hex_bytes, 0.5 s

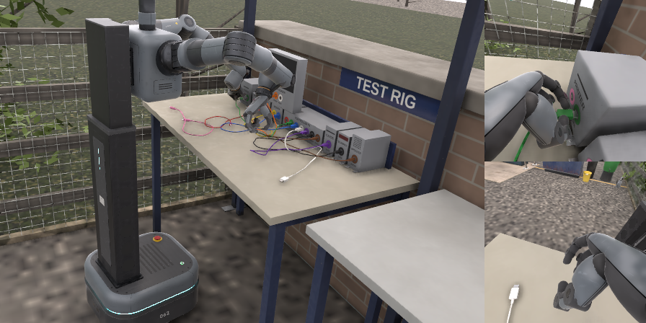R 109 577 1555, 33 88 -34, -88 15 -45, 18, tips 17 23 108, 26 71 109, 6 44 75, -13 40 67. L 55 684 2347, 60 71 37, 59 -8 -80, 3, tips 14 -32 108, 25 -57 111, 6 -46 63, -14 -43 56. Base. Camera 1568, 3 41 91, 100 -7 0

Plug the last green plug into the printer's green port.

800800800800800800CED80080080080080080080080080080080080081182180F7667DD777FFF81F76D78C7F3872776800800800800800800800800800
